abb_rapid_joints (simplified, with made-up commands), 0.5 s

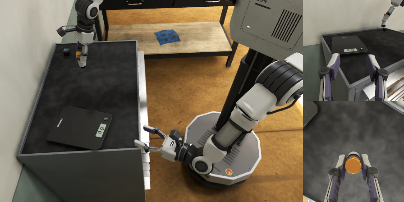R joints 135 49 87 -56 -27 17, 585 -589 136, 35 -8 -93, -22 -97 1, 28. L joints 90 -17 56 116 -70 30, 679 -136 98, 26 -96 -6, -97 -26 0, 53. Torso joints 834. Camera 957 151 780, -47 -42 -78, -66 75 0
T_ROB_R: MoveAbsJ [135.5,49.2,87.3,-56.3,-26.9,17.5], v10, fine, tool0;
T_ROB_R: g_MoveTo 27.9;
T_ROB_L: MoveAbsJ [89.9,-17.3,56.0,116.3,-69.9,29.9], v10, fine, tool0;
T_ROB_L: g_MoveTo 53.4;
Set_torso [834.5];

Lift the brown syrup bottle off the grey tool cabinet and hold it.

T_ROB_R: MoveAbsJ [131.6,31.9,94.3,-47.1,-17.5,20.1], v300, fine, tool0;
T_ROB_R: g_MoveTo 20.2;
T_ROB_L: MoveAbsJ [90.0,-17.4,56.3,116.4,-69.9,29.8], v10, fine, tool0;
